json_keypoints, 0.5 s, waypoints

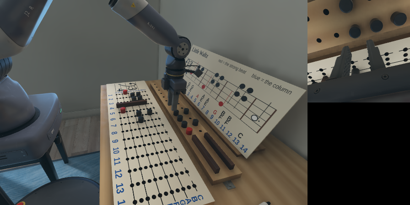R 589 24 51, -1 0 -100, -1 -100 0, 30. Base. Camera 359 -481 383, 25 83 -50, 96 -28 1
{"arm": {"points": [590.2, 24.7, 170.7, 589.6, 49.3, 50.6, 589.0, -0.6, 50.7]}, "base": [0.0, 0.0, 0.000]}

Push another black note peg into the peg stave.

{"arm": {"points": [610.2, 25.6, 161.9, 610.3, 50.2, 41.8, 609.7, 0.4, 41.9]}, "base": [0.1, 0.0, 0.000]}
